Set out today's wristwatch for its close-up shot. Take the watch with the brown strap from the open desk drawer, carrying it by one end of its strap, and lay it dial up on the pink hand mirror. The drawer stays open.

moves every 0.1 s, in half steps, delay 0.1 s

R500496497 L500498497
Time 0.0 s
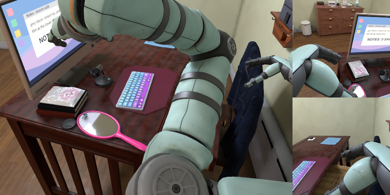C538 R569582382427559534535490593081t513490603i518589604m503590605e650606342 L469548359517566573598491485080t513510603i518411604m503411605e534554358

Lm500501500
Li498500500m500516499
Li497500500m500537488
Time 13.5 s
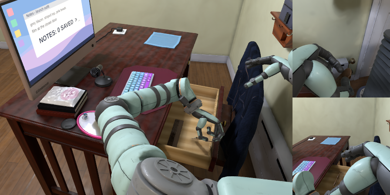C538 R569582382427559533535491593081t513490603i518589604m503590605e650606342 L553641372498564423400500502006t515475590i515450591m505463554e477600360

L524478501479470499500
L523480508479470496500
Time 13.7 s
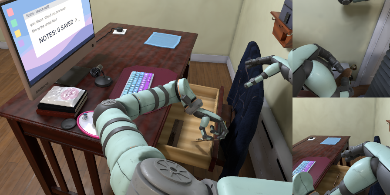C538 R569582382427559533535491593081t513490603i518589604m503590605e650606342 L555639371505559419400500494006t515475590i515450591m505463554e476602359

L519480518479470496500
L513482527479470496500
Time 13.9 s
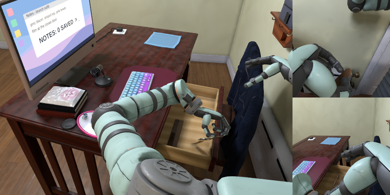C538 R569582382427559533535491593081t513490603i518589604m503590605e650606342 L558636373518550415402500480006t515475590i515450591m505463554e475604358

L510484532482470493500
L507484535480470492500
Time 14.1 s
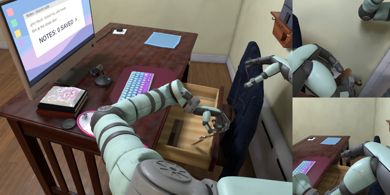C538 R569582382427559533535491593081t513490603i518589604m503590605e650606342 L560634377528542414405500469005t515475590i515450591m505463554e474606357

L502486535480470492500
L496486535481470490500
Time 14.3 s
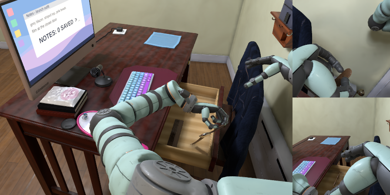C538 R569582382427559533535491593081t513490603i518589604m503590605e650606342 L561632381539535415409500458005t515475590i515450591m505463554e473608356

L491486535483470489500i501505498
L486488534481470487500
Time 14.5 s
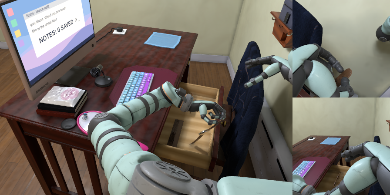C538 R569582382427559533535491593081t513490603i518589604m503590605e650606342 L561631384547529417413500450005t515475590i515450591m505463554e472609355

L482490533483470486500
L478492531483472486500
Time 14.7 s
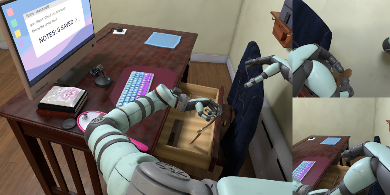C538 R569582382427559533535491593081t513490603i518589604m503590605e650606342 L559629390561519423421500438005t515475590i515450592m505463554e470612353

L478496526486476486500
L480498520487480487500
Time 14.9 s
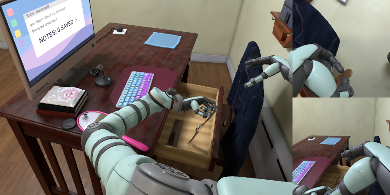C538 R569582382427559533535491593081t513490603i518589604m503590605e650606342 L557629394569510428428500431005t515475590i515450592m505463554e468614350

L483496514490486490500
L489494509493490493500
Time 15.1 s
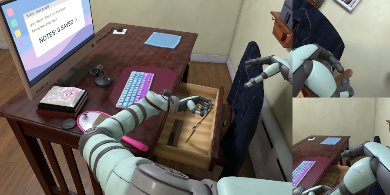C538 R569582382427559533535491593081t513490603i518589604m503590605e650606342 L555628396574504433433500426005t515475590i515450592m505463554e467616348

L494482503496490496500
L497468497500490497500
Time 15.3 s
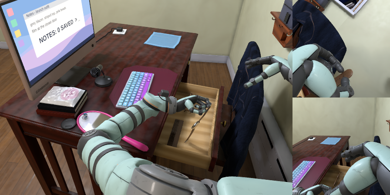C538 R569582382427559533535491593081t513490603i518589604m503590605e650606342 L553628397577501436436500423005t515475590i515450592m505463554e466617347

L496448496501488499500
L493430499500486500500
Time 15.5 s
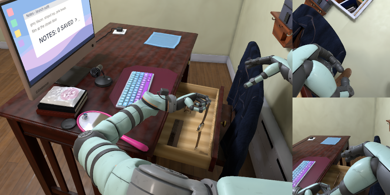C538 R569582382427559533535491593081t513490603i518589604m503590605e650606342 L553624397579500439439500421005t515475590i515450592m505463554e464617346

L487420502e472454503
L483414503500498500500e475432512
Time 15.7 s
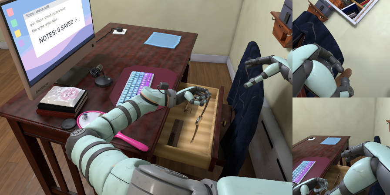C538 R569582382427559533535491593081t513490603i518589604m503590605e650606342 L552616398582500443443500418005t515475590i515450592m505463554e460614345

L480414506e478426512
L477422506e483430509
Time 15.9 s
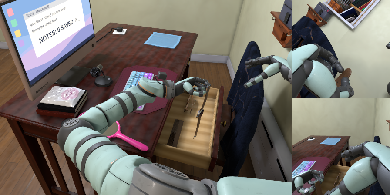C538 R569582382427559534535491593081t513490603i518589604m503590605e650606342 L550606398582500443443500418005t515475590i515450592m505463554e456606346

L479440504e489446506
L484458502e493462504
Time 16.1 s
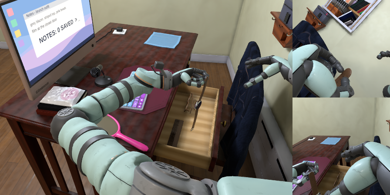C538 R569582382427559534535491593081t513490603i518589604m503590605e650606342 L547599399582500443443500418005t515475590i515450592m505463554e454598346

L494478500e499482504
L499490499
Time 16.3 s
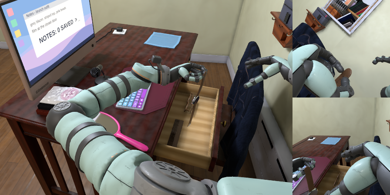C538 R569582382427560533535491593081t513490603i518589604m503590605e650606342 L546595400582500443443500418005t515475590i515450592m505463554e453593346

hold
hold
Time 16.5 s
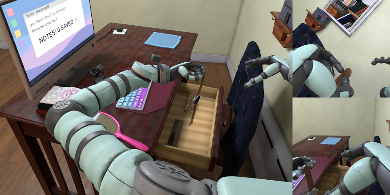C538 R569582382427560533535491593081t513490603i518589604m503590605e650606342 L545595400582500443443500418005t515475590i515450592m505463554e453592346

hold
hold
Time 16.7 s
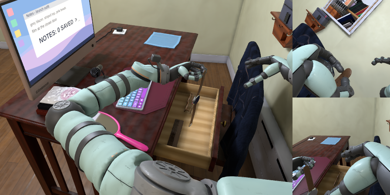C538 R569582382427560533535491593081t513490603i518589604m503590605e650606342 L545595400582500443443500418005t515475590i515450592m505463554e452592346

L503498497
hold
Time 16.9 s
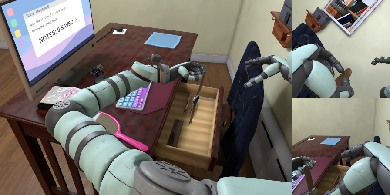C538 R569582382427559533535491593081t513490603i518589604m503590605e650606342 L545595400582500443443500418005t515475590i515450592m505463554e452592346

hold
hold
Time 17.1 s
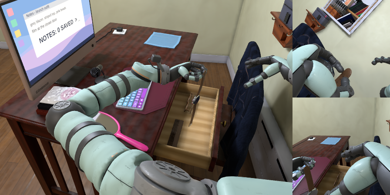C538 R569582382427560533535491593081t513490603i518589604m503590605e650606342 L546595400582500443443500418005t515475590i515450592m505463554e453593346

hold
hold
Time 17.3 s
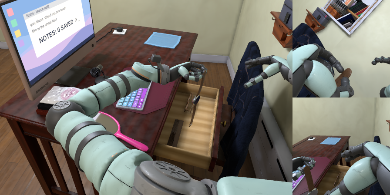C538 R569582382427559533535491593081t513490603i518589604m503590605e650606342 L546595400582500443443500418005t515475590i515450592m505463554e453593346

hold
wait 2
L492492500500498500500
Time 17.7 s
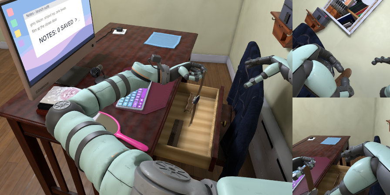C538 R569582382427560533535491593081t513490603i518589604m503590605e650606342 L546595400582500443443500418005t515475590i515450592m505463554e453593346

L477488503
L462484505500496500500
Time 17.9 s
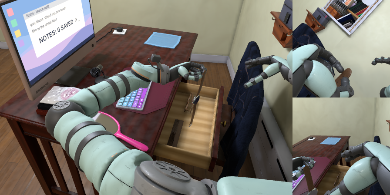C538 R569582382427559533535491593081t513490603i518589604m503590605e650606342 L545595400582500443443500418005t515475590i515450592m505463554e452592346

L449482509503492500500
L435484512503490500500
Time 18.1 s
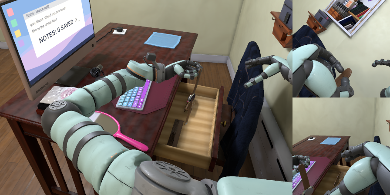C538 R569582382427559533535491593081t513490603i518589604m503590605e650606342 L542594401583500444444500417005t515475590i515450592m505463554e450591344

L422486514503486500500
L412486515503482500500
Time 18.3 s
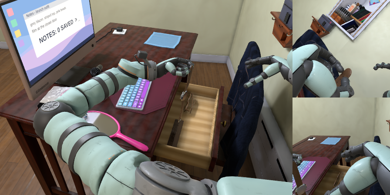C538 R569582382427559533535491593081t513490603i518589604m503590605e650606342 L533592403586501448448501414005t515475590i515450592m505463554e447589341

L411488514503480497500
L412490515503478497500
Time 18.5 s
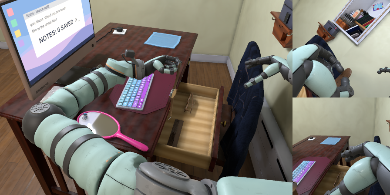C538 R569582382427559533535491593081t513490603i518589604m503590605e650606342 L523591405589501455455502411005t515475590i515450592m505463554e443587337

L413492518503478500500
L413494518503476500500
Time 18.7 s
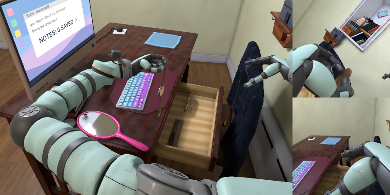C538 R569582382427559533535491593081t513490603i518589604m503590605e650606342 L513590407593501462462503407005t515475590i515450592m505463554e440585333

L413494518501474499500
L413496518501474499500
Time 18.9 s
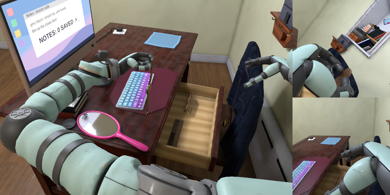C538 R569582382427559533535491593081t513490603i518589604m503590605e650606342 L503590410596501471471504404005t515475590i515450592m505463554e438584329

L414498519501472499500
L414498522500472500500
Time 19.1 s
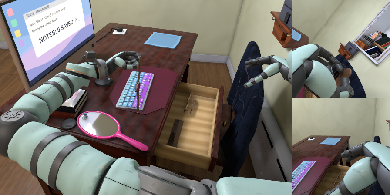C538 R569582382427559533535491593081t513490603i518589604m503590605e650606342 L496590412598501479479504402005t515475590i515450592m505463554e436582325

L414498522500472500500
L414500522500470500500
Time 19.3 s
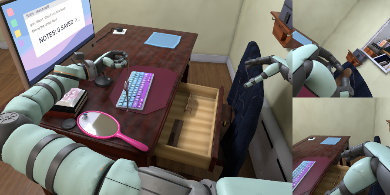C538 R569582382427559533535491593081t513490603i518589604m503590605e650606342 L483590415600501492492505400005t515475590i515450592m505463554e435581323

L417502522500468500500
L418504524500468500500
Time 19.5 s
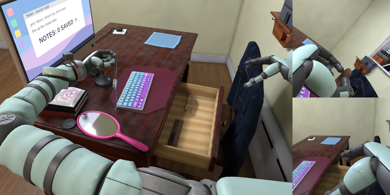C538 R569582382427559533535491593081t513490603i518589604m503590605e650606342 L476590418600501500500505400005t515475590i515450592m505463554e434580321

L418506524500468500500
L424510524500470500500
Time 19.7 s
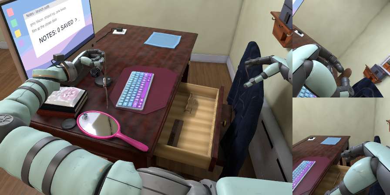C538 R569582382427559533535491593081t513490603i518589604m503590605e650606342 L464591422599501515515505401005t515475590i515450592m505463554e434580320

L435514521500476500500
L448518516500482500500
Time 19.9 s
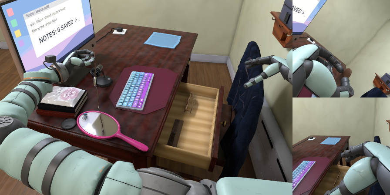C538 R569582382427559533535491593081t513490603i518589604m503590605e650606342 L454592425596501527527505404005t515475590i515450592m505463554e434581320

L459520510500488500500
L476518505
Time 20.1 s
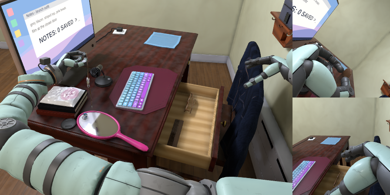C538 R569582382427560533535491593081t513490603i518589604m503590605e650606342 L448595427594501533533505406005t515475590i515450592m505463554e434584321

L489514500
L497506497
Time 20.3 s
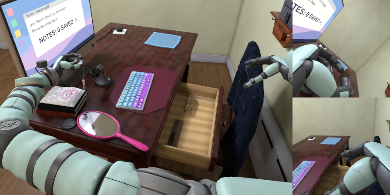C538 R569582382427560533535491593081t513490603i518589604m503590605e650606342 L444597428594501535535505406005t515475590i515450592m505463554e435586323

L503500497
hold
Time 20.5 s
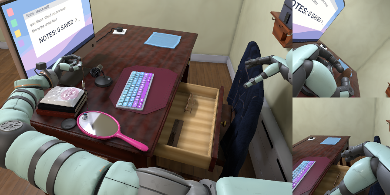C538 R569582382427560533535491593081t513490603i518589604m503590605e650606342 L444599428594501535535505406005t515475590i515450592m505463554e435587323

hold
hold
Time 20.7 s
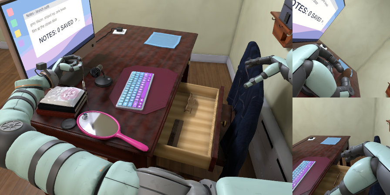C538 R569582382427560533535491593081t513490603i518589604m503590605e650606342 L444599428594501535535505406005t515475590i515450592m505463554e435587323

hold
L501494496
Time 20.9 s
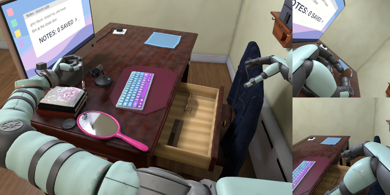C538 R569582382427560533535491593081t513490603i518589604m503590605e650606342 L444599428594501535535505406005t515475590i515450592m505463554e435587323

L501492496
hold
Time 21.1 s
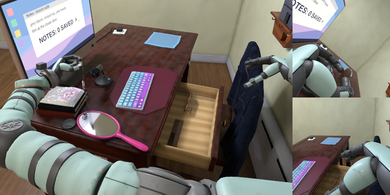C538 R569582382427560533535491593081t513490603i518589604m503590605e650606342 L444599428594501535535505406005t515475590i515450592m505463554e435587323

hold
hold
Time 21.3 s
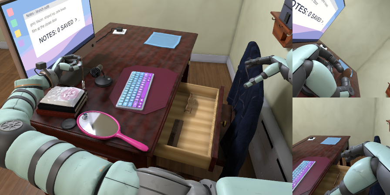C538 R569582382427560533535491593081t513490603i518589604m503590605e650606342 L443599428594501535535505406005t515475590i515450592m505463554e435587323

L516500501501500501500
L528502505500500503500
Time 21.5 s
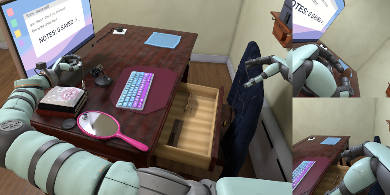C538 R569582382427560533535491593081t513490603i518589604m503590605e650606342 L444599429594501535535505407005t515475590i515450592m505463554e435587323

L534500508499500504500
L538498509499500507500
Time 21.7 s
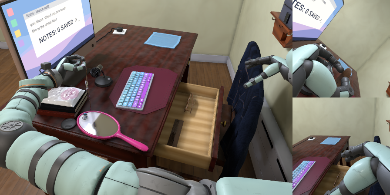C538 R569582382427560533535491593081t513490603i518589604m503590605e650606342 L447600430594502535535505406005t515475590i515450592m505463554e435587324

L541498509497502509500
L541498509496504513500
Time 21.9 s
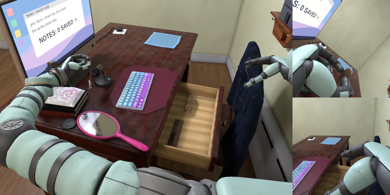C538 R569582382427560533535491593081t513490603i518589604m503590605e650606342 L451600431594505535535505406005t515475590i515450592m505463554e435587324

L545500511495508517500
L552500509493514518500
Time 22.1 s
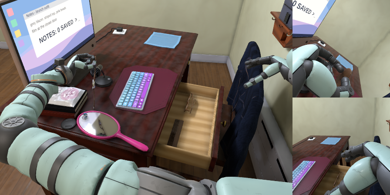C538 R569582382427560533535491593081t513490603i518589604m503590605e650606342 L455600432594509534533505406005t515475590i515450592m505463554e436586325

L557502505495522520500
L557504499495526523500
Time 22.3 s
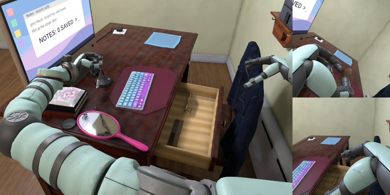C538 R569582382427560534535491593081t513490603i518589604m503590605e650606342 L462601434595518526526505403005t515475590i515450592m505463554e437584327

L551506494496528521500
L547506487497530520500
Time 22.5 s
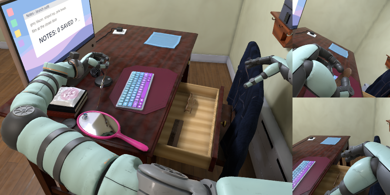C538 R569582382427560533535491593081t513490603i518589604m503590605e650606342 L468603434595527516515505401005t515475590i515450592m505463554e439583331

L539506480499532518500
L535506476500532517500
